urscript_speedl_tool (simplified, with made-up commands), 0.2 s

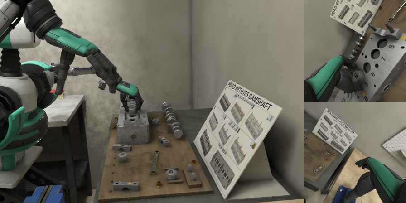R -152 127 616, 1 100 0, 100 -1 7, 96, tips 15 -12 123, 21 106 124, 4 106 125, -13 107 122, -28 104 102. L -110 368 1282, 6 95 31, -98 0 18, 28, tips 15 -25 124, 25 -68 126, 6 -68 125, -10 -43 56, -22 -42 51. Base. Camera 1341, -1 26 97, 100 5 0

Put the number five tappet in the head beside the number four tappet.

right: speedl(in_tool([0.000, 0.000, 0.000, 0.00, 0.00, 0.00]), a=5)
right: rq_move(0)
right: set_thumb([0.000, 0.000, 0.000])
right: set_index([0.000, 0.000, 0.000])
right: set_middle([0.000, 0.000, 0.000])
right: set_ring([0.000, 0.000, 0.000])
right: set_little([0.000, 0.000, 0.000])
left: speedl(in_tool([0.001, -0.001, 0.013, -0.19, 0.01, -0.58]), a=5)
left: rq_move(220)
left: set_thumb([0.000, 0.000, 0.000])
left: set_index([0.000, 0.000, 0.000])
left: set_middle([0.000, 0.000, 0.000])
left: set_ring([0.000, 0.000, 0.000])
left: set_little([0.000, 0.000, 0.000])
set_base([0.000, 0.000, 0.00])
